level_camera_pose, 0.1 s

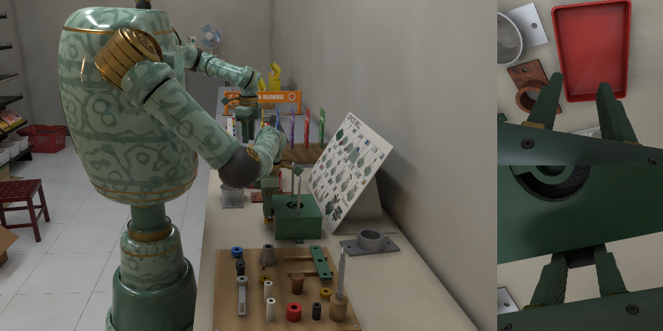R 55 552 1132, -3 100 0, 5 0 -100, 27. L 0 431 1464, 1 100 0, 45 0 89, 36. Base. Camera 1431, 0 34 94, 100 0 0
R514638533497600500505500400027 L500608616501600500545500589036 B500500500

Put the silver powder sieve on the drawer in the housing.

R515638533499600500505500400000
